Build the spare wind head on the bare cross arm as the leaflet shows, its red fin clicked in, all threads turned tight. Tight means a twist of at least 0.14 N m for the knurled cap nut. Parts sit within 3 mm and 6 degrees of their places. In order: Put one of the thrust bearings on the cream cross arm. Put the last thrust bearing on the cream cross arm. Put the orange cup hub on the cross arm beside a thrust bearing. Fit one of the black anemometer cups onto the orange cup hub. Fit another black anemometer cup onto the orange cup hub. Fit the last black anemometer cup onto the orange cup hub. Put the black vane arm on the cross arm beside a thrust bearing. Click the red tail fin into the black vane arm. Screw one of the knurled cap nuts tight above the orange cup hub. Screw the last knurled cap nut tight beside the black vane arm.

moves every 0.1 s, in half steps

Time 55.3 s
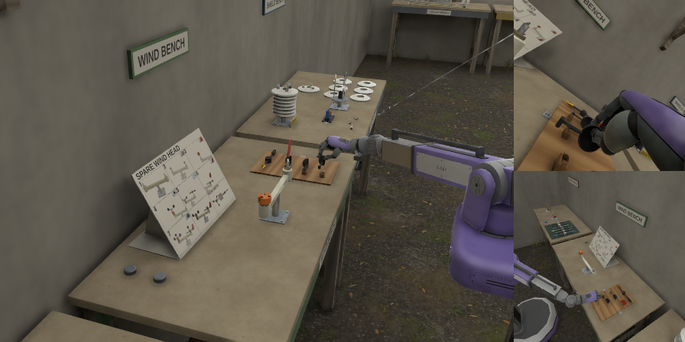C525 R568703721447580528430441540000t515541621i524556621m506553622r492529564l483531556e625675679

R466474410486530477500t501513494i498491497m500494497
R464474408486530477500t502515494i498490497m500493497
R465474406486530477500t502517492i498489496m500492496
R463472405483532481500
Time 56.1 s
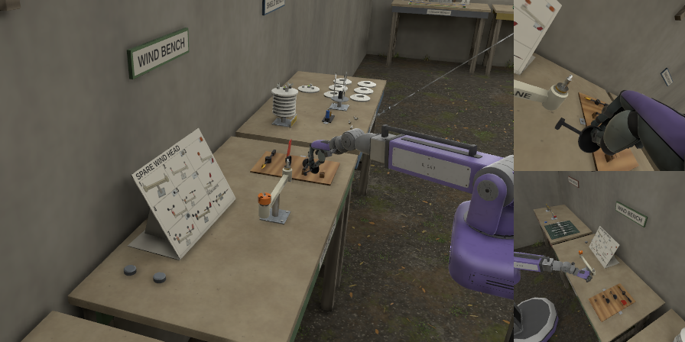C525 R555693682481595525444469577000t515541621i523555621m507553622r492529564l483531556e600653634

R463470395493536495500
R465470394498536498500
R465468394504536501500
R465468394509536504500
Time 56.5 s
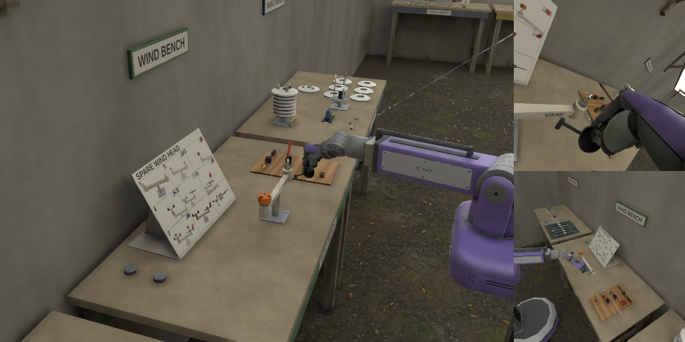C525 R548687661489595529465469588000t515541621i522555621m507553622r492529564l483531556e588647611

R465470394513534505500
R465472396518534503500
R466472400522532504500
R467474404524532502500
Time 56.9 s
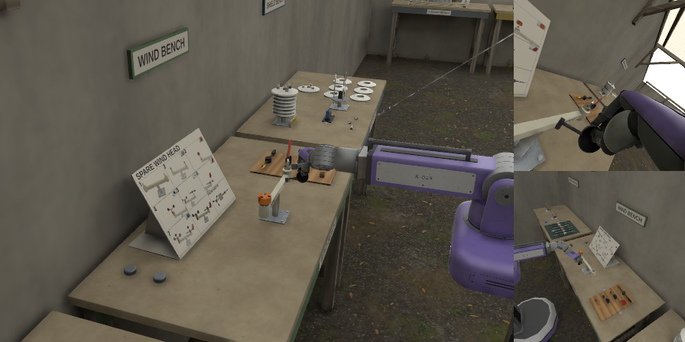C525 R541681641494590543486456589000t515541621i522555621m507553622r492529564l483531556e576646588

R470478409526532503500
R470480413526532501500
R469482415527530499500
R469484417525530497500
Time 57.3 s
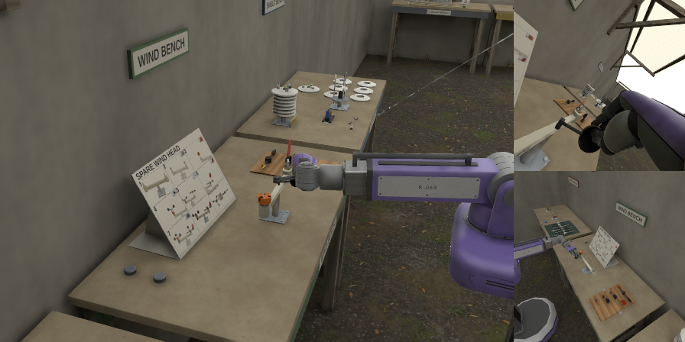C525 R535676623503580560504440580000t515541621i522555621m507553622r492529564l483531556e562650569

R469486419525530495500
R472490423522530494500
R476496434513528494500
R481504450507524497500
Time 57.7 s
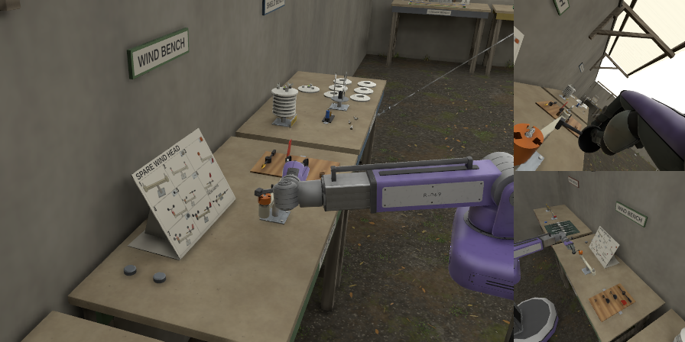C525 R530674609517571568517430569000t515541621i522555621m507553622r492529564l483531556e546654555

R488510469502518498500
R495512485498512498500
Rt503514494i499492497m499494497r500500498
Rt502511496i500494498m499496498
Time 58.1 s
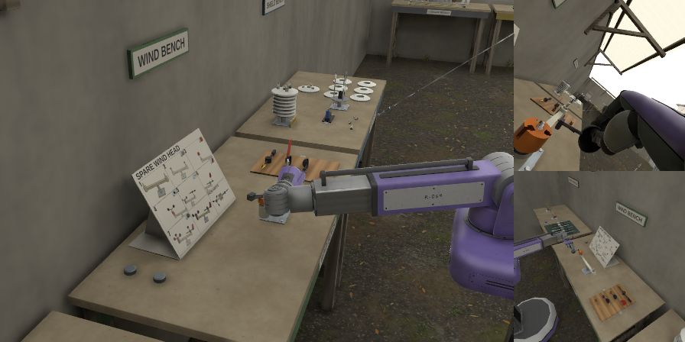C525 R528675605523571567521429567000t515541621i523555621m507553622r492529564l483531556e540656552

hold
hold
hold
hold
R503498505
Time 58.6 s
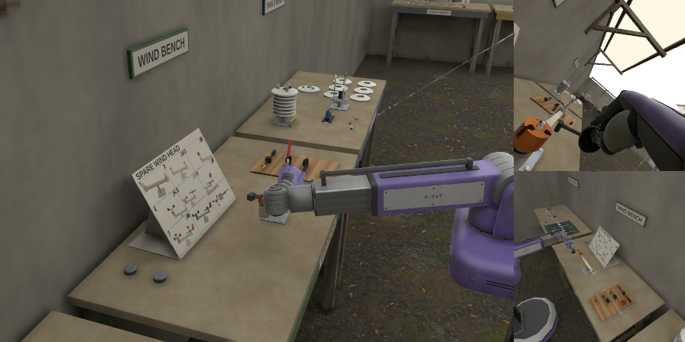C525 R528676605523571567521429568000t515541621i524554621m506554622r492529564l483531556e540656552

hold
R503500505
R504500503
hold
